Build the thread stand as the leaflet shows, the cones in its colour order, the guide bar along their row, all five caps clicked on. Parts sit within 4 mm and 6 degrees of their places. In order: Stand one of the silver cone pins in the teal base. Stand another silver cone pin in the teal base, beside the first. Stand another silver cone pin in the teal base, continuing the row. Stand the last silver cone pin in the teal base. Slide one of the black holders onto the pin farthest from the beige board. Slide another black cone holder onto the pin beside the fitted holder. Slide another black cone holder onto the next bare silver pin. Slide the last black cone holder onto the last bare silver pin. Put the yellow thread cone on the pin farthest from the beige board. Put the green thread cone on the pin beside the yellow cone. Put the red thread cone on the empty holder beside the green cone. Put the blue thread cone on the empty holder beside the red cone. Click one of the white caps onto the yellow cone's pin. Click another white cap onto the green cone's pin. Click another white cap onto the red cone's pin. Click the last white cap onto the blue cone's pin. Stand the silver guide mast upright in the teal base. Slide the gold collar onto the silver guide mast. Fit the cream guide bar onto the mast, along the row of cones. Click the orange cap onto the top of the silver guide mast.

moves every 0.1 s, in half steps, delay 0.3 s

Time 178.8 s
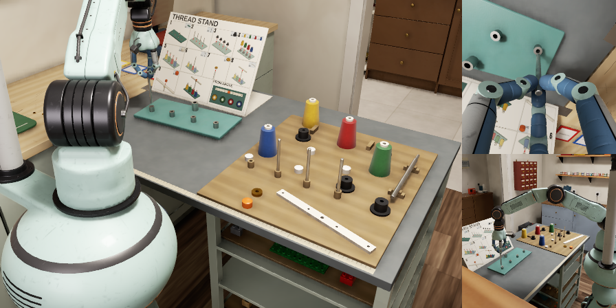C531 R432635600498600502422497563003t500490646i508504646m492504646e436547516

R499500498
R497504495
R498506491
R498506491498500500500
R500506492
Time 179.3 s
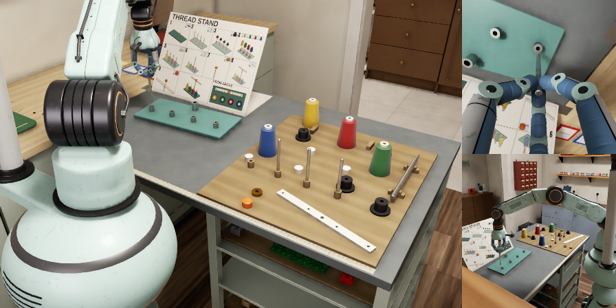C531 R432635601498600502422497563003t500490646i508504646m492504646e436547517

R500506492499500498500
R499504494
hold
R500502500
R500504500
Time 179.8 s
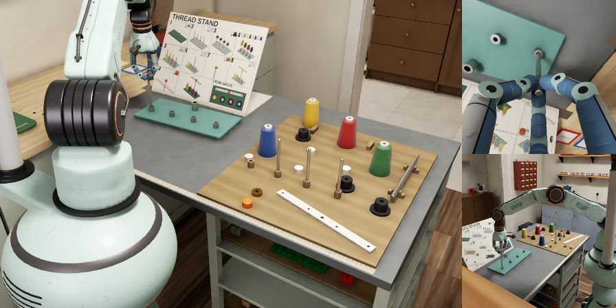C531 R431637598499600501422499563003t500490646i508504646m492504646e436546516

R500504500
R500506500
R500506500
R500510498
R500500500
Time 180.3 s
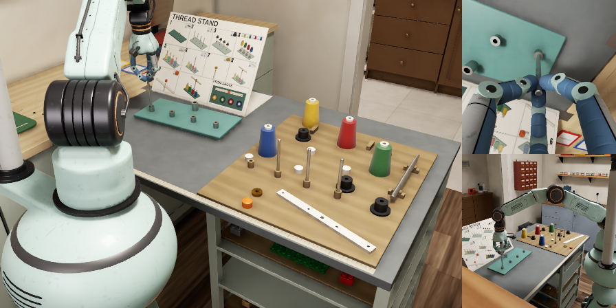C531 R431638598499600501422499563003t500490646i508504646m492504646e436546516

hold
hold
hold
hold
hold
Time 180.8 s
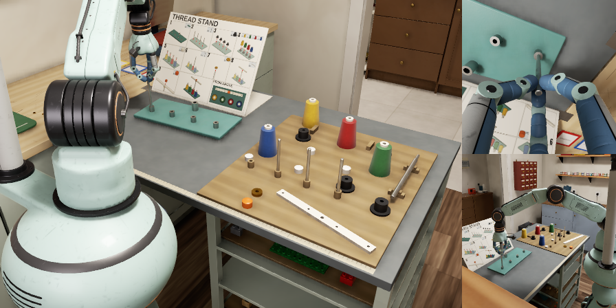C531 R431638598499600501422499563003t500490646i508504646m492504646e436546516

R500492500
R500486500
R502486511
R504488519
R503494515
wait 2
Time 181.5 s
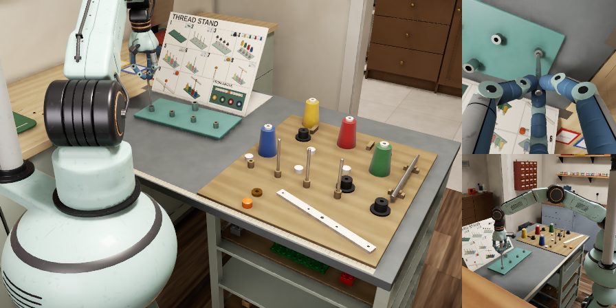C531 R431636599499600501422499563003t500490646i508504646m492504646e436546516

hold
R500502498
R499504494
R498506491
R498506491
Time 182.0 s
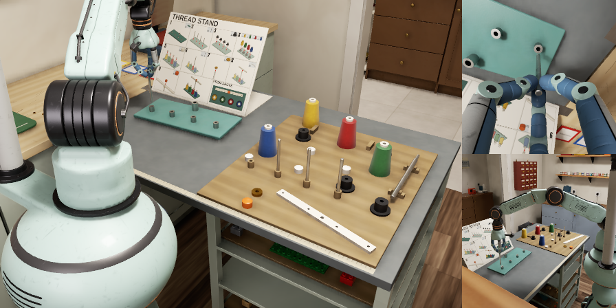C531 R431635601499600501422499563003t500490646i508504646m492504646e436548517

R498506491
R498506491
R499504494
hold
R500502498
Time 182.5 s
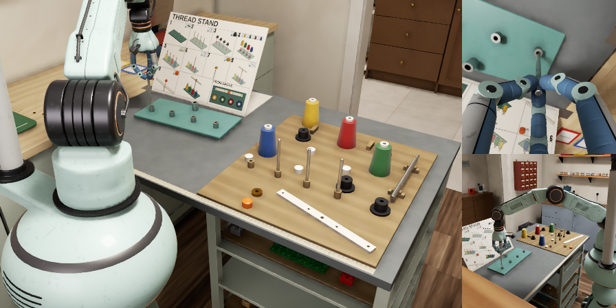C531 R431636599499600501422499563003t500490646i508504646m492504646e436546516

R500504500i491493494m511494493
R500504500
R500506500
R500506500
R500510500
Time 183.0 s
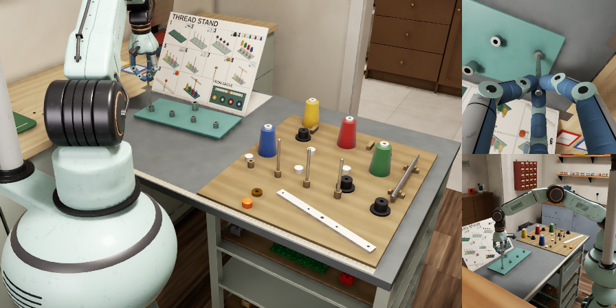C531 R431637598499600501422499563003t500490646i508504646m492504646e436546516

R500500500
hold
hold
hold
Ri490495494m510494494
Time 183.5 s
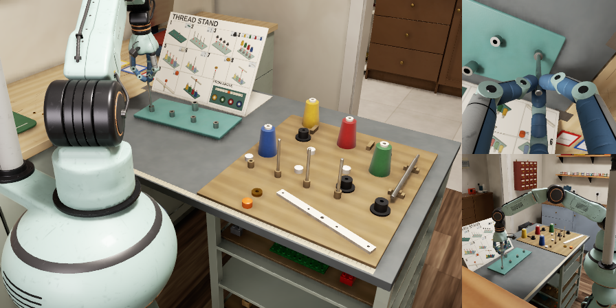C531 R431638598499600501422499563003t500490646i509504646m492504645e436546516

hold
R500498500
R500492500
R499486504
R501486515
R504490519
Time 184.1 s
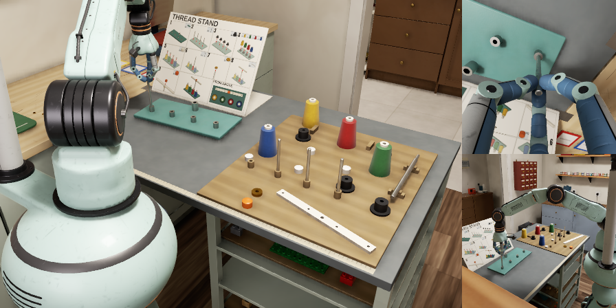C531 R431638598499600501422499563003t500490646i508504646m492505646e436546516

R503496513
R501498504
hold
hold
hold
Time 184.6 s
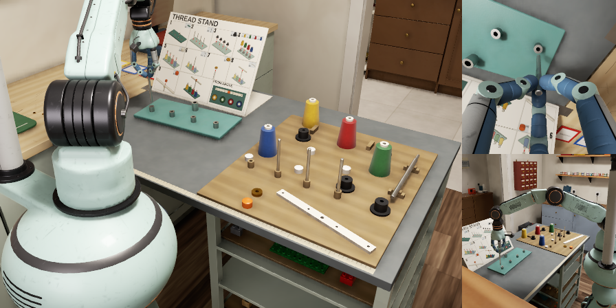C531 R431635601499600501422499563003t500490646i508504646m492505646e436548517

R499502498
R499504494
R500504492
R500504492
R497506493
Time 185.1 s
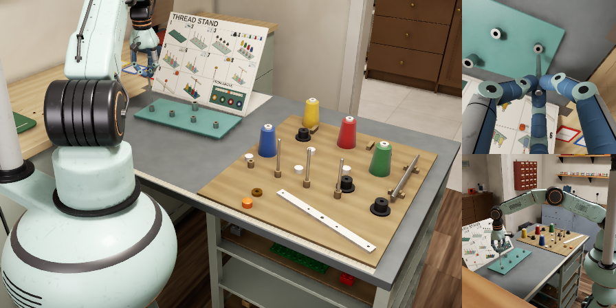C531 R431635601499600501422499563003t500490646i508504646m492505646e436548517

R497506493498500500500
R499504494
R499504494
hold
hold
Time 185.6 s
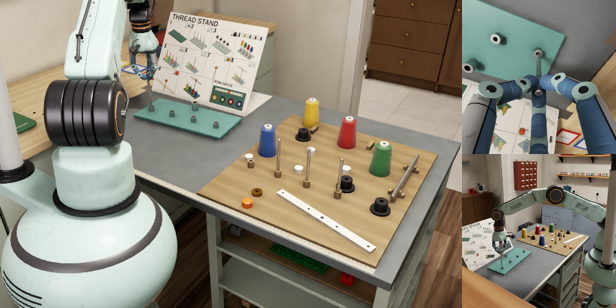C531 R431636599499600500422499563003t500490646i508504646m492505646e436546516

R500502500
R500506500
R500506500
R500506500
R500508500
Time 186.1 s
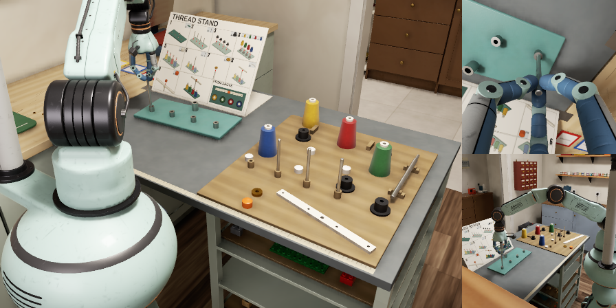C531 R431637598500600500422500563003t500490646i508504646m492505646e436546516

R500500500
hold
hold
hold
Rt500509495m509493494
hold
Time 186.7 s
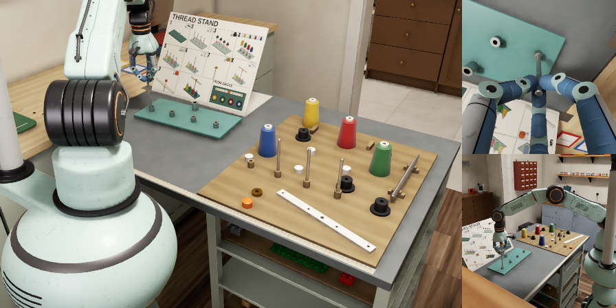C531 R431638598499600500422500563003t500490645i508504646m492505646e436546516

hold
R500496500
R500490500
R502486509
R504486519
R504492519
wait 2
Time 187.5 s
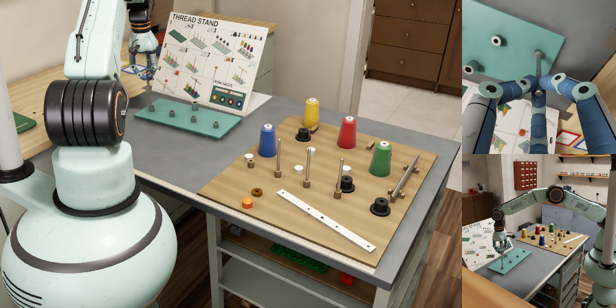C531 R431636599499600500422499563003t500490645i508504646m492504646e436546516

hold
hold
R500502498
R499504494
R500504492502500500500
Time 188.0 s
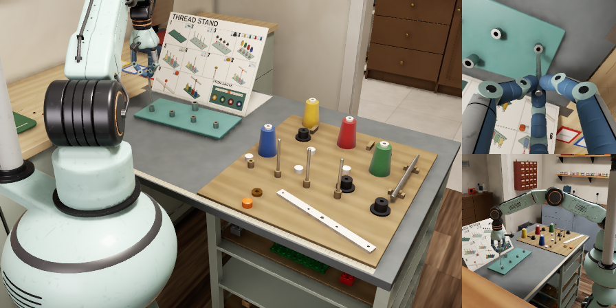C531 R431635601499600500422500563003t500490645i508504646m492504646e436549518

R500502492
R500502492
R500504492
R499504494
R499504494502500500500
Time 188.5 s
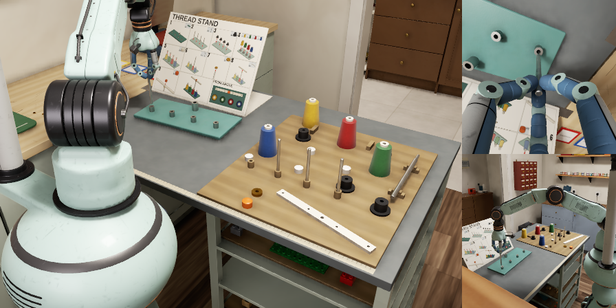C531 R431636600499600501422499563003t500490645i508504646m492504646e436547516

hold
hold
R500504500
R500506500
R500506500
